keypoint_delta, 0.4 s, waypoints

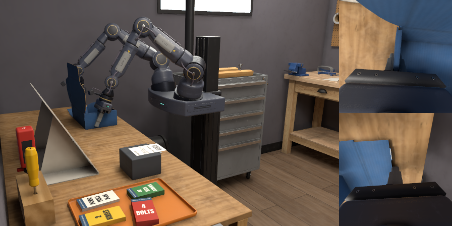R -551 473 1886, -1 100 2, -50 -2 86, 0. L -363 472 1513, -35 91 -21, -51 0 86, 9. Base. Camera 494, 0 26 96, 100 -1 0

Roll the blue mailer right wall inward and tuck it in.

R499468503521493461517501469 L500509501502498491493498506 B500500500
